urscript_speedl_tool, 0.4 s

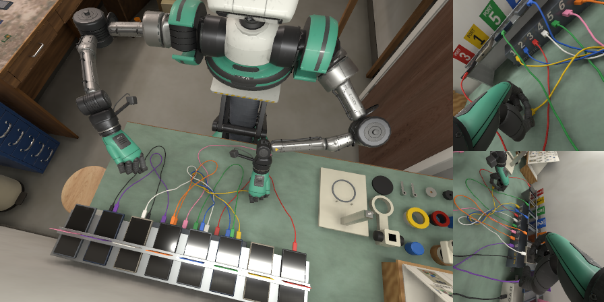R -298 674 253, -22 92 -31, 80 -1 -60, 15, tips 17 26 106, 18 68 108, 6 43 74, -10 40 66, -22 39 60. L 104 904 229, 6 100 -4, 15 3 99, 0, tips 18 -40 105, 19 -52 107, 6 -43 73, -10 -40 65, -22 -39 59. Base. Camera 909, 0 91 42, 100 0 0

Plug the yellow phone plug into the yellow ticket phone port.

speedl(in_tool([0.000, 0.000, 0.000, 0.00, 0.00, 0.00]), a=5) # right
rq_move(216) # right
set_thumb([0.000, 0.000, 0.000]) # right
set_index([0.000, 0.000, 0.000]) # right
set_middle([0.000, 0.000, 0.000]) # right
set_ring([0.000, 0.000, 0.000]) # right
set_little([0.000, 0.000, 0.000]) # right
speedl(in_tool([0.000, -0.001, 0.004, 0.00, 0.00, 0.00]), a=5) # left
rq_move(255) # left
set_thumb([0.001, -0.007, -0.003]) # left
set_index([0.001, 0.004, -0.003]) # left
set_middle([0.000, 0.000, -0.003]) # left
set_ring([0.000, -0.002, -0.005]) # left
set_little([0.001, -0.003, -0.004]) # left
set_base([0.000, 0.000, 0.000])
